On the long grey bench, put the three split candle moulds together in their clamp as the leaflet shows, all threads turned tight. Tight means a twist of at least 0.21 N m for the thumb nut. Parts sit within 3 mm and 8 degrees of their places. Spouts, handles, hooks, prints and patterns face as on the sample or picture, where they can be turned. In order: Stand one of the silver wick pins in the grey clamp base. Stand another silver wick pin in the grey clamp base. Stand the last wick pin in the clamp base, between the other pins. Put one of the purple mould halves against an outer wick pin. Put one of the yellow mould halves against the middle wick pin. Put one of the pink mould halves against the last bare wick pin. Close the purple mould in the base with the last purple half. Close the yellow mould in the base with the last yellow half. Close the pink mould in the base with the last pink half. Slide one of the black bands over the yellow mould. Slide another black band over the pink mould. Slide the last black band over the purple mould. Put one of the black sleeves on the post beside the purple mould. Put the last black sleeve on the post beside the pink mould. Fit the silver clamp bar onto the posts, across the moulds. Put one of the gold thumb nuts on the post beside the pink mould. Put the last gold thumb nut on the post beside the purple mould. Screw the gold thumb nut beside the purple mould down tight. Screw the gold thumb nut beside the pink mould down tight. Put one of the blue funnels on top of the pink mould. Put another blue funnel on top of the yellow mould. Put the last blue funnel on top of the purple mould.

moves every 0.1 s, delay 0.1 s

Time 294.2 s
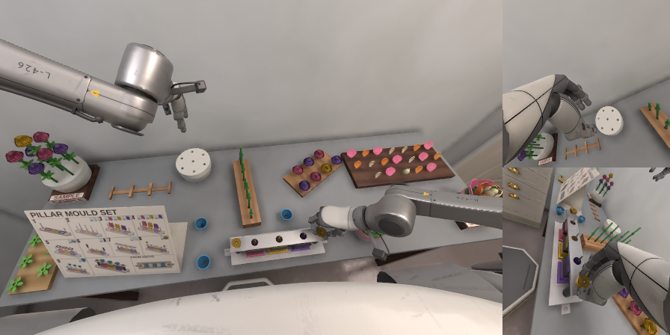C556 R559673305500600500410500543022t515530634i526568636m507568635r489546560e650577269 L452606362500600499528499404040t514477634i525421636m506421635r489457571e385515307 E494555

R497499497501520499500t501520494i498490497e485561423
R499499497500518499500t501521494m500493497e477557428
R500499497500511499500t501521494
Rt501521494
Rt501519494m499490496
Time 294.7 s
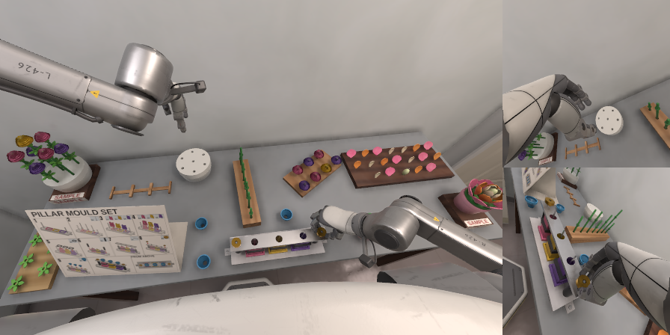C556 R559673305500600499426500567022t515531634i526569636m507568636r489546560e644600239 L452606363500600500528500404040t514477634i525421636m506421635r489457571e385515308 E494555

Rt501520494
Rt501513497i499493498m500494498e498505498
Rt500503500i500498500m501499500
R499500498500498499500t500499500i500501500m501501500e497506498
R499500498500495499500e498504501
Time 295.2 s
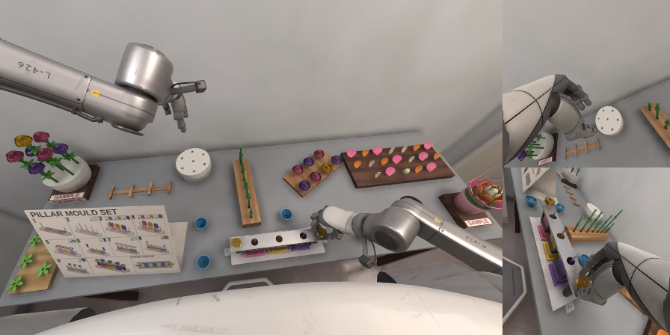C556 R559673305500600500426500567024t515530635i526570636m507569636r489546560e643601237 L452606363500600500528500404040t514477634i525421636m506421635r489457571e385515307 E494555

R499500498500490500500t500499500i500501500m500501500e500500506
R498500498500481500500t500499500e503497514
R499499499500472500500t499496500i500503500m500503500
R499499499500461500500t499495499i499507499m500507499r500498504e507487541
R500499500500453500500t499496500i499505499m500507499r500499506
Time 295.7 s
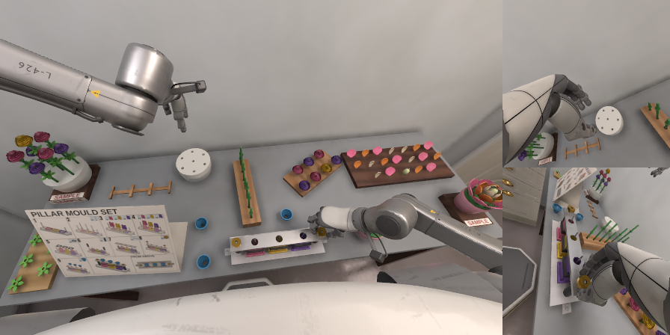C556 R559673305501600500407501538030t515527634i526573636m507573636r489546560e645600243 L452606363500600500528500404040t514477634i525421636m506421635r489457571e385515308 E494555

R500499500499449501500t500499500m500504499r500499507
R499499500499448501500m499500500r500499506
R498499499499448500500i500499500m500498500r500499505
R498499499500449500500
R498498500499449500500
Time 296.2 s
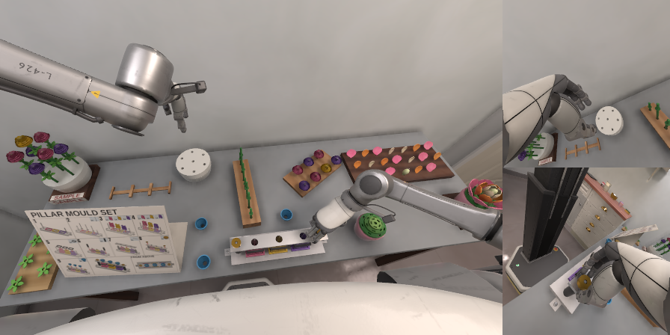C556 R559673304500600501415500448036t514525634i525576635m507577635r489544570e642600267 L452607363500600500528500404040t514477634i525421636m506421635r489457571e385515307 E494555

R499498500499448499500
R499499500500448499500r500499501
R499499499500448499500
R499499499500449498500
R499499499500449498500e471496545
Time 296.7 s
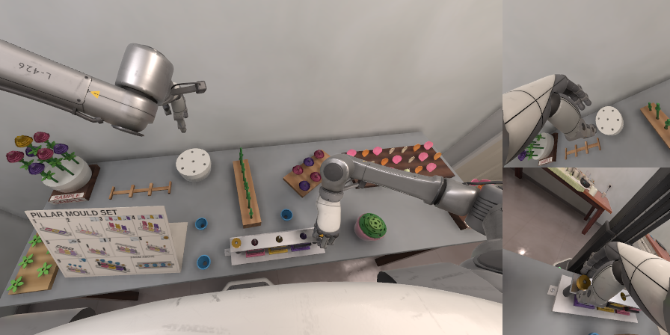C556 R559673304499600500494500400035t514525634i525576635m507576635r489543571e630603290 L452607362500600500528500404040t514477634i525421636m506421635r489457571e385515307 E494555

R498499499500448499500e471484551
R498499500500448499500e468474554
R499499500500449499500e465471552
R500498500500449499500e463471547
R500498499500449499500e463477539
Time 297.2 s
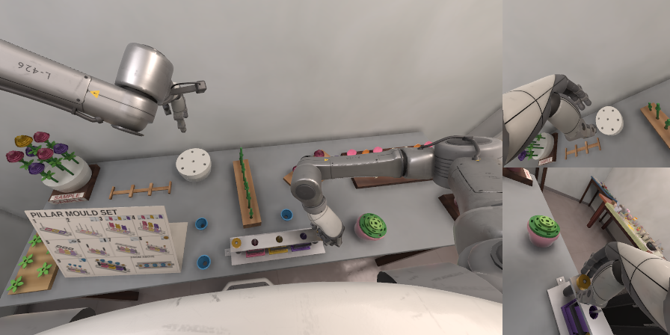C556 R559673304499600500577500437035t514525634i525576635m507576635r489543572e615593315 L452606362500600499528500404040t514477634i525421636m506421635r489457571e385515307 E494555

R500499499500449499500e460478535
R500499499500448499500
R499499500501448500500e467485522
R499499499501449500500
R499499499500455499500
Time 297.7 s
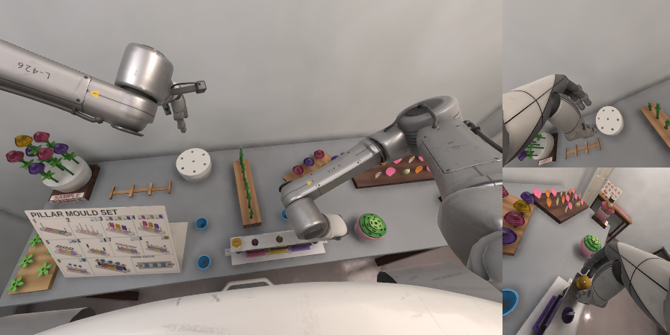C556 R559673304500600500596500527035t514525634i525576635m507576635r489543572e597583332 L452606362500600500528500404040t514477634i525421636m506421635r489457571e385515307 E494555

R500499499500474499500
R500499499500492500500
hold
hold
Rt500503500i500497500m500498500
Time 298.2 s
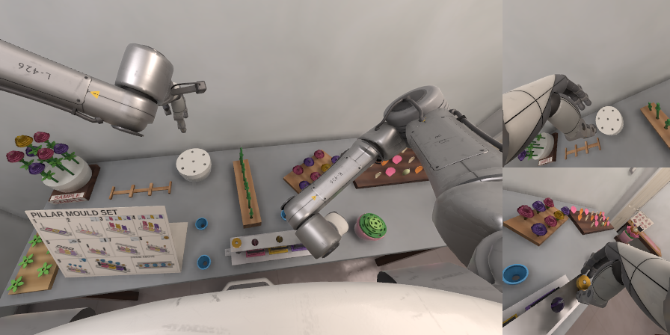C556 R559673304500600500583500556035t514525634i525576635m507576635r489543572e590580336 L452607362500600500528500404040t514477634i525421636m506421635r489457571e385515307 E494555

R499499498501501500500t501505500i500495500m500496500
R499499499501503500500t501505500i500495500m500495500
R500499499500506500500t501505500i500495500m500495500
R500499499500512500500t500501500i500495500m500495500
R500500499500520500500i500499500m499500500
R500500499500534500500t501508498i499496499m500496498r500500499
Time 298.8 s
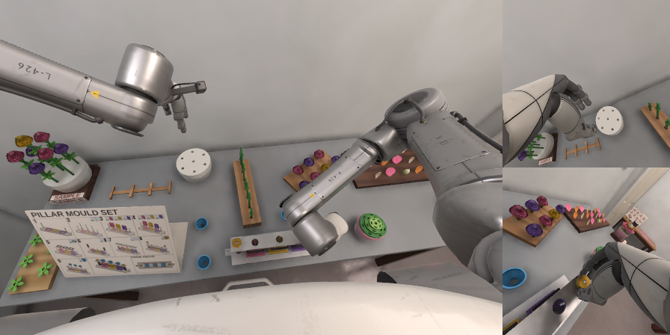C556 R559673304500600500588500548026t515529635i526570636m507572636r489543572e592581335 L452607362500600500528500404040t514477634i525421636m506421635r489457571e385515307 E494555

R500500498500546500500t501516496i499494498m500493497r500500497
R500500498500551500500t502520494i499490497m500490496
R500500499500551501500t501519494r500500497
R500499499501551501500t501519494i498489497m499489496r500500497
R500499498501551501500t501518495r500500497
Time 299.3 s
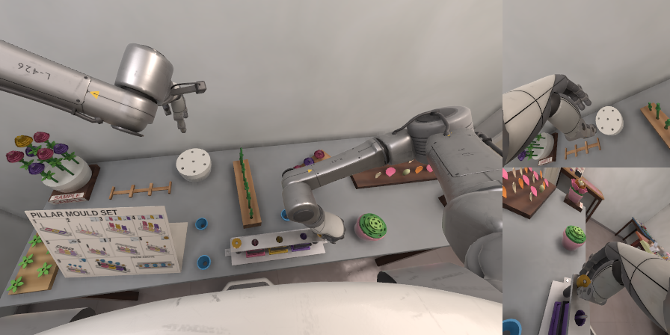C556 R559673304501600500595499469022t516532634i526569636m507571635r489543569e604586327 L452607362500600500528500404040t514477634i525421636m506421635r489457571e385515307 E494555

R500500498500551501500t501518495r500500497
R500500498500551501500t501519494r500501497e531499476
R500499498500551500500t501519494r500501497
R499499498501551500500t502520494r500501497
R499500498501551501500t501520494
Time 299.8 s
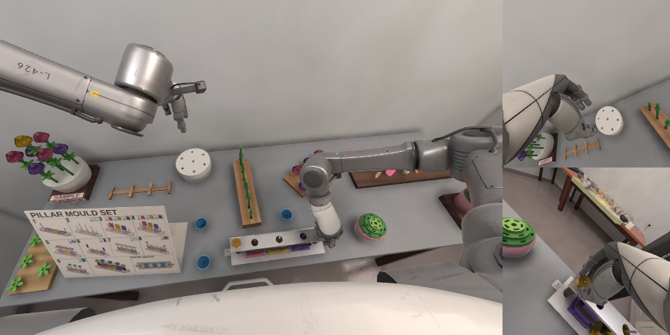C556 R559673304501600500528499404022t515531634i526569636m506570635r489544564e620587314 L452606362500600500528500404040t514477634i525421636m506421635r489457571e384515307 E494555

R499499498501551501500t501520494r500501498
R499499498501551501500t501520494
R499500499501551501500t501520494r500502499
R499500499501551501500t501520494
R499499498501552501500t501520494
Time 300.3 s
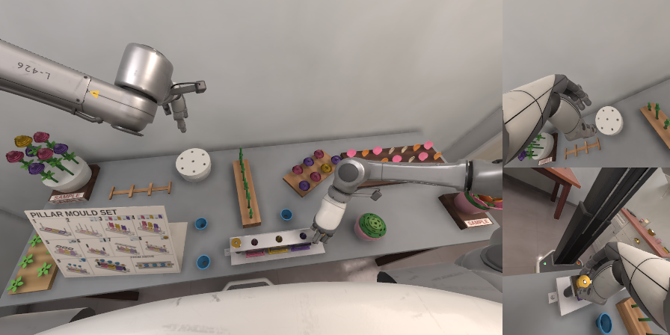C556 R559673304501600499437500422022t515531634i526568636m506570635r489545561e638584294 L452606362500600500528500404040t514477634i525421636m506421635r489457571e384515307 E494555

R499500499501551500500t501520494
R499500499501550500500t501520494
R499500498502544500500t501519494e511482484
R499500498502537500500t501519494e507488489
R499499498501532500500t501519494e506503479
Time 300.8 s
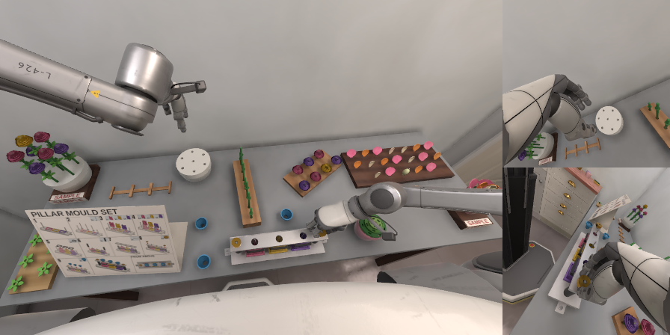C556 R559673305501600499400501504022t515531634i526569636m506570635r489546561e648575279 L452606363500600500528500404040t514477634i525421636m506421635r489457571e385515308 E494555

R499499498500528500500t501520494e505516469
R498500498500524500500t501520494e503526462
R497500499501521500500t501519494e498542444
R497499499501521500500t501520494e488558425
R499499499501520500500t501521494i498492497m500492497e478561422
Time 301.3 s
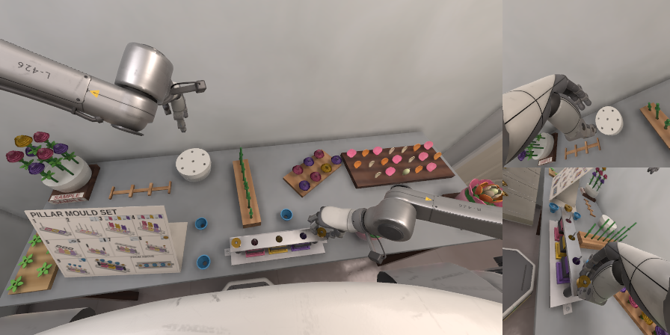C556 R558673304500600499414500551022t515530634i526567635m506569635r489546561e650585259 L452606363500600499528500404040t514477634i525421636m506421635r489457571e384515307 E494555

R500499499500513499500t501521494e481541450
R499499499500505499500t501520494
R499500500t501519494i498489497m500490496
Rt500519494
Rt500515496i499492498m500492498
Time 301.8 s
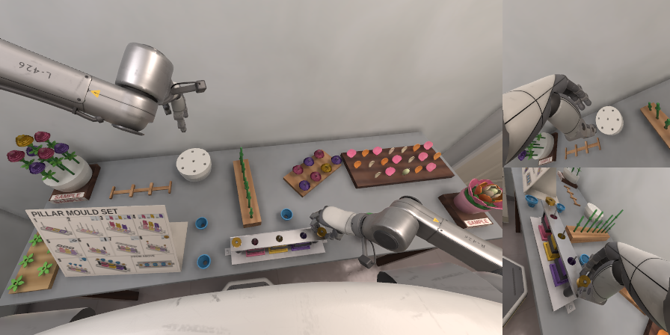C556 R559673305500600499426500567022t515531634i525569635m506571635r489546561e644601238 L452606363500600500528500404040t514477634i525421636m506421635r489457571e385515308 E494555

Rt500505499i500497499m500497499e498504499
R499499499500498500500t500499500i500500499m500501500e497505498
R499500499500495500500i499501500e498503501
R499500499500492500500t500499500i499501500m500501500e501500506
R499499499500484500500i500501500m500501500e503497513
